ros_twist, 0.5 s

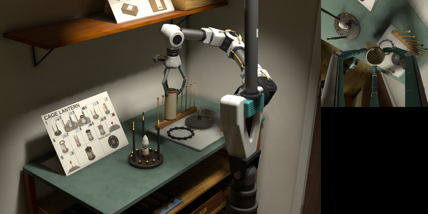R 485 -108 306, 11 -9 -99, 6 -99 9, 56, tips 0 -33 199, 31 18 199, -29 17 200. Base. Camera -777 1592 1108, 57 -73 -38, -79 -61 0

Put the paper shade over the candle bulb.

twist: {linear: {x: 0.011, y: 0.245, z: -0.009}, angular: {x: -0.04, y: -0.04, z: 0.53}}
gripper: {position: 0.041}
thumb: {thumb_x: 0.000, thumb_y: 0.000, thumb_z: 0.000}
index: {index_x: 0.000, index_y: 0.000, index_z: 0.000}
middle: {middle_x: 0.000, middle_y: 0.000, middle_z: 0.000}
cmd_vel: {linear: {x: 0.000, y: 0.000}, angular: {z: 0.000}}
